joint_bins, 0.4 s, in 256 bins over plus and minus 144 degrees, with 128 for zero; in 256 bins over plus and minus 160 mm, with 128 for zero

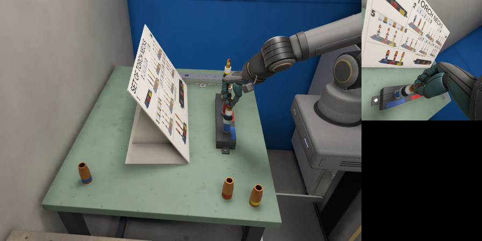R joints 71 -34 88 121 -1 45 68, 421 91 159, 0 -2 -100, 69 -73 1, 3, tips 12 31 104, 20 46 105, 5 47 106. Torso joints 569. Base. Camera 506 747 627, 7 -76 -64, -100 -9 0

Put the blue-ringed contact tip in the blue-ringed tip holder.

148 115 135 108 140 158 152 0 128 128 128 128 128 128 128 128 128 128 128 128 128
